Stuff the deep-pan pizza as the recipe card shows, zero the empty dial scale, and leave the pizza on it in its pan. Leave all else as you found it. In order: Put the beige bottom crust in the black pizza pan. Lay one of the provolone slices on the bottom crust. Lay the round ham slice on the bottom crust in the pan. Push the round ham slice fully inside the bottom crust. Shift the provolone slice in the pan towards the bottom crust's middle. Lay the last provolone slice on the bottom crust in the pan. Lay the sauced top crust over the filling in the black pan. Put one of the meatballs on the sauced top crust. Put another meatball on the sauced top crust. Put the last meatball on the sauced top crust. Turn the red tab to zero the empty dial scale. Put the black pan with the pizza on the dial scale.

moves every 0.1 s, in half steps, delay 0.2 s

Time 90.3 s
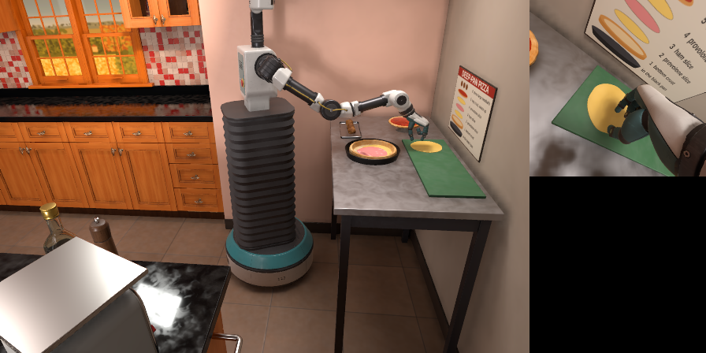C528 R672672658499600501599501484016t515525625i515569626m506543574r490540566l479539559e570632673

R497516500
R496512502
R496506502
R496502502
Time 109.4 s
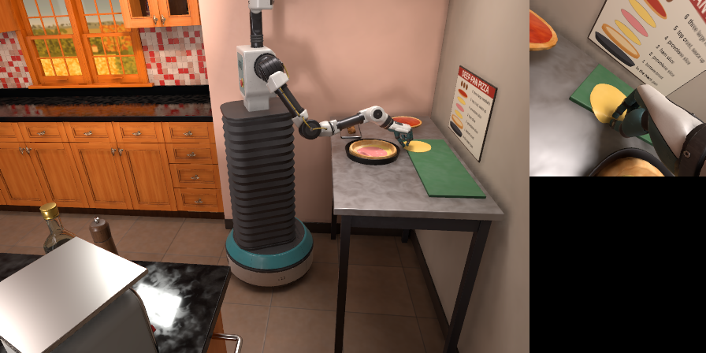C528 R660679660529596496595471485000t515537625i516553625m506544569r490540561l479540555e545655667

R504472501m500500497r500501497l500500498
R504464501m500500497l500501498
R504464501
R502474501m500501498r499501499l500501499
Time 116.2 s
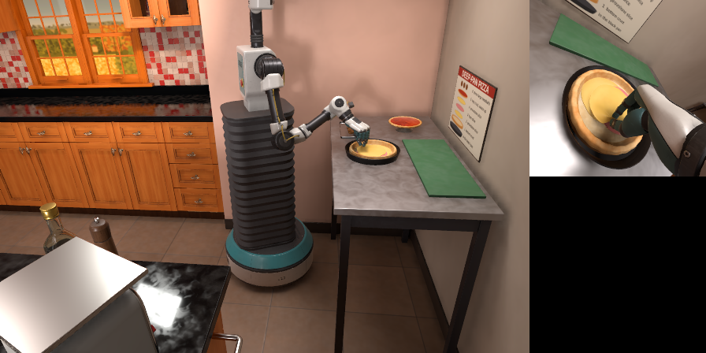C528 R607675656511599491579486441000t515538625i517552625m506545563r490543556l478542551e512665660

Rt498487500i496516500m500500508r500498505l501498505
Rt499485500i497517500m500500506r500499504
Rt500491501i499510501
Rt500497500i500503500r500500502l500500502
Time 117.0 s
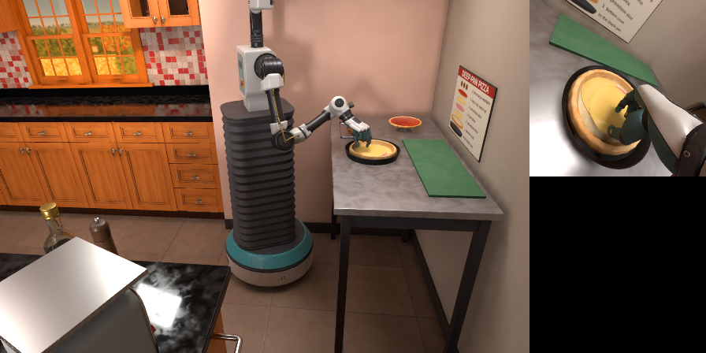C528 R607675656511599491579486440017t515524624i515569625m507544574r490541563l479540558e512665660

R490456510498500496500l500499501
R495450507495500494500r500499501
R499442502489500488500
R503442500489502485500r500499501
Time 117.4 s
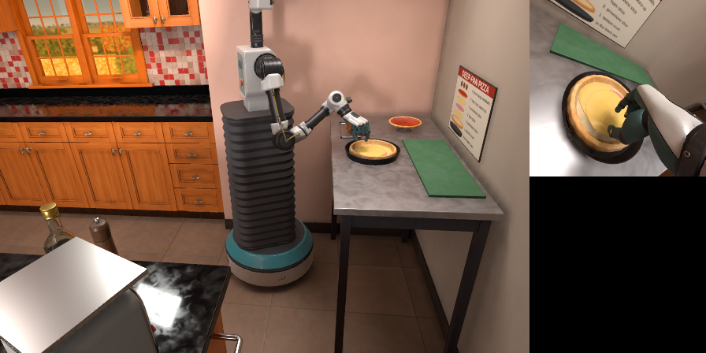C528 R606667657513599490579483441017t515525624i515569625m507544574r490541565l478539559e513665661

R506448499490500486500
R506464499493500490500
R503478500
hold
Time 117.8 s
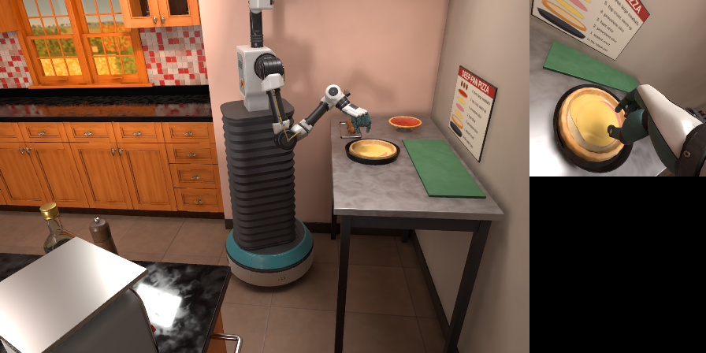C528 R607656656523596483577471442017t515525624i515569625m507544574r490540566l478539559e516666664

R500496500498500499500
hold
hold
hold
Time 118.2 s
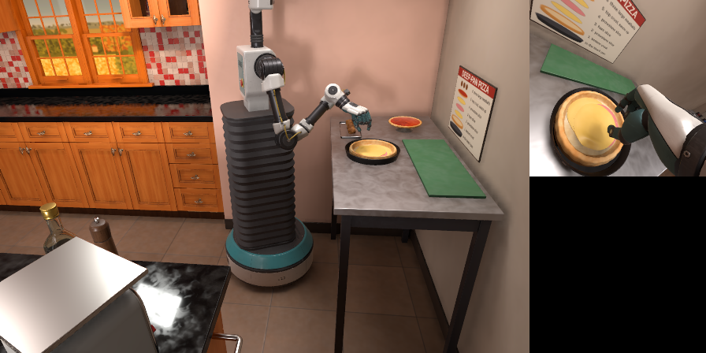C528 R607655656524595481576469443017t515525624i515569625m507544574r490540566l478539559e516665664

Rt500499500i500501500m500500501
Rt500491502i500510502m499501512r500499505l501500501
Rt500478502i502522502m498509532r499502527l501498514
Rt500472500i502529499m497537547r497527550l499510538
Rt500472497i502525497m497559539r496555550l493541547
Ri505516497m499553520r498564529l492562530
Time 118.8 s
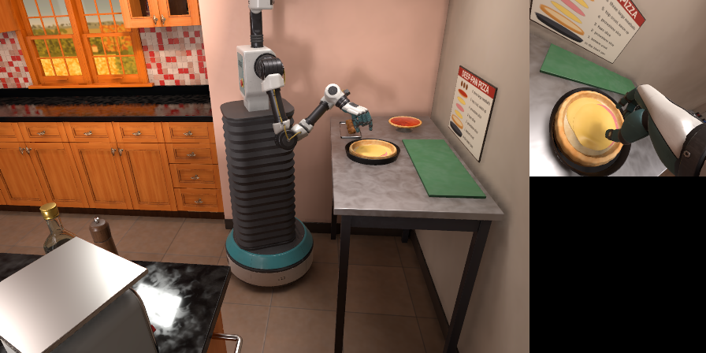C528 R607655656524595481576469443039t515511627i516585628m505546596r490538582l479537567e516665663

Rm501528504r500537508l494552508
Rt500496499m501511499r501517498l498528495
Rr500508498l501510496
R507496515500496497500t500511501i500488501m500490499r500493499l501478504
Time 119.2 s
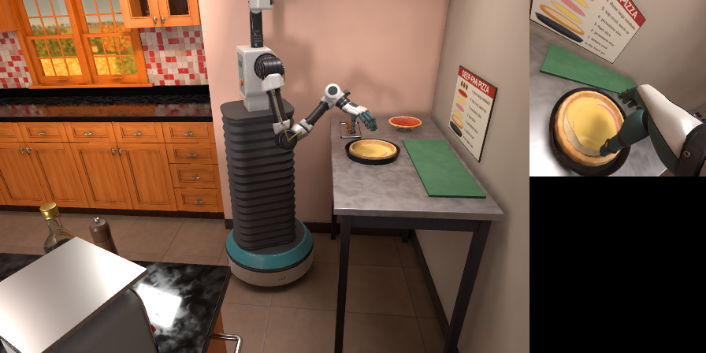C528 R607655656524595481576469443096t515489623i521605624m504603626r487600623l472596606e516665663

R520498531499486494500m500489499r500489500l501491504
R533500547499476492500t500513501i500487501m500489500l500495502
R542500559498470486500t500512500i500489500m500488500r500489500l500496500
R547498565499466484500t500512500i500489500m500488500r500489500l500486500
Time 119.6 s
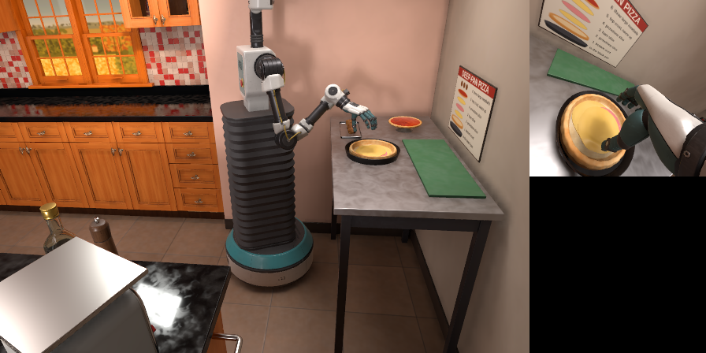C528 R610655659528594482579467448081t515498624i521594626m504595625r487594622l472587609e516666667

R548498568499466484500t500512500i500490500m500488500r500489500
R549498566499464484500t500511500i500490500m500488500r500488500l500495500
R549502566499464484500t500510500i500489500m500489500r500494500l500498500
R549500566499466484500t500501500i500498500m500499500r500495499l500501500
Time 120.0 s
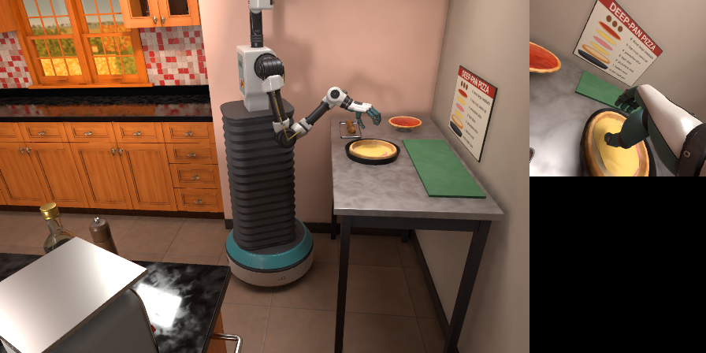C528 R620655673540591489585458468055t515512625i521582626m504582625r488581622l472576609e516668677

R549500566499466484500t501508499i500495499m500498500r500496499l500498500
R549500566499464484500t500500499i500498500r500497500
R547500565499464484500t500508499i500493499m500496499
R547500562499466484500t499501500i500499500m500497500
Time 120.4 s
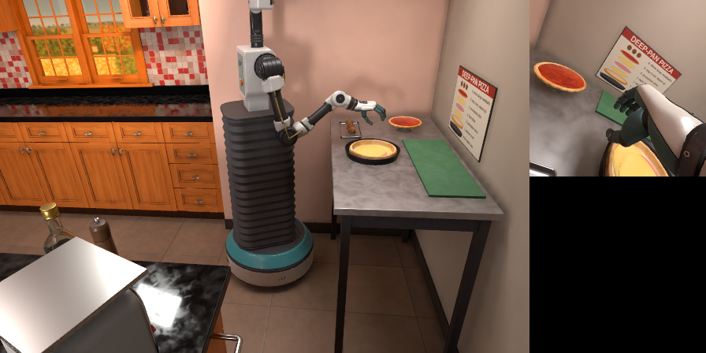C528 R631656686551586500585449490041t515519624i521574625m504576625r488574621l472576609e518668683

R543504560499464484500t500507499i500497499
R545510561499464484500t500498500i500502500m500501500
R551518566499464484500m500499500
R549520562498470486500t500497501m500499500
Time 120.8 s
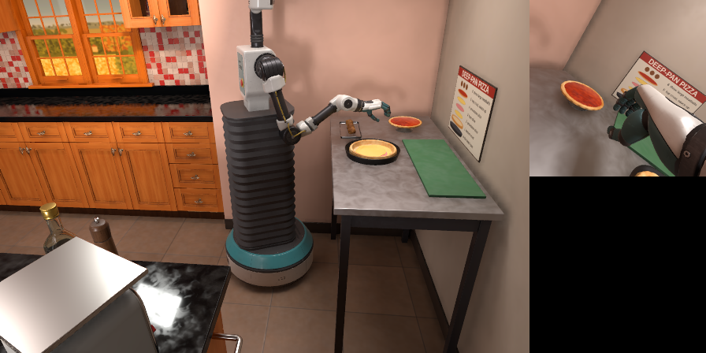C528 R641657700558580513579440511032t515524623i521570625m504572625r488573622l472575609e522667685

R537520551498476489500m500499500
R521514532500484493500
R508506516501490496500
R501500506
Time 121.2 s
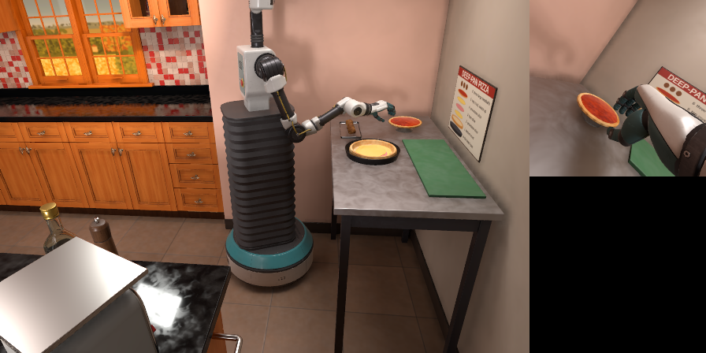C528 R650661711562575524570434526035t515521624i521572625m504572625r488573622l472575609e529665687

R499498502
hold
hold
R505518506502500494500
R511540508504500488500
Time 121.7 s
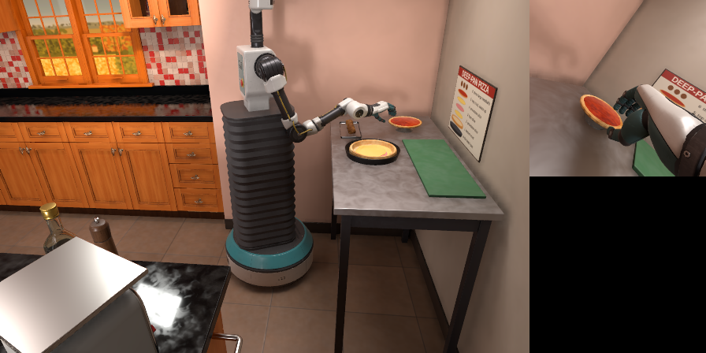C528 R651662712562574525569433528035t515522624i521572625m504572625r488573622l472575609e530665687

R516556509506500485500
R520552509507500483500
R525540510505500489500
R528522512502500494500
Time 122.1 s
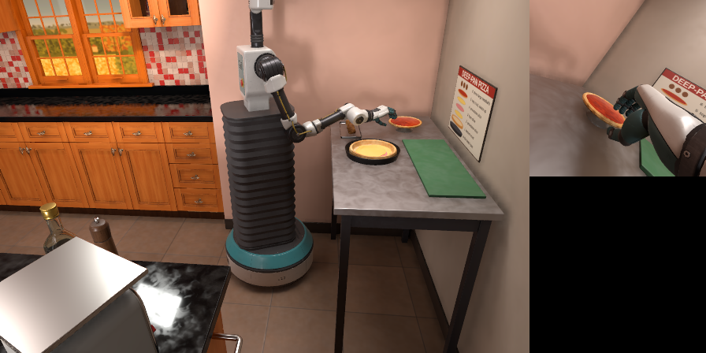C528 R654669714567569527564428527035t515522624i521572625m504572625r488573622l472575609e529665687

R528506515
R530500516
R530498516
R527498514
